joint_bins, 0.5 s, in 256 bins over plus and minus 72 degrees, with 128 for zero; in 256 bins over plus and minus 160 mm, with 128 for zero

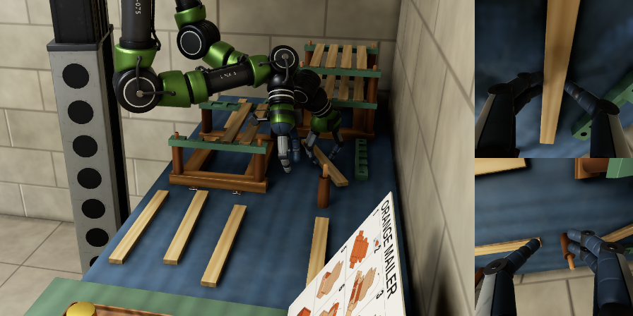R joints -13 -12 112 -39 -109 -65, 393 -226 131, 18 -2 -98, 31 95 4, 41, tips 0 -30 145, 12 28 147, -12 28 147. L joints -28 11 69 -31 -50 -128, 535 26 21, 0 0 -100, 99 16 0, 29, tips 0 23 146, 12 -23 147, -12 -23 146. Torso joints 724. Base. Camera 196 -1380 688, 5 90 -43, 100 -6 0

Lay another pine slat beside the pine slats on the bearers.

164 134 109 176 127 202 83 128 128 128 128 128 128 128 128 128 127 117 161 141 114 104 24 128 119 124 128 134 126 128 135 126 128 128 128 128
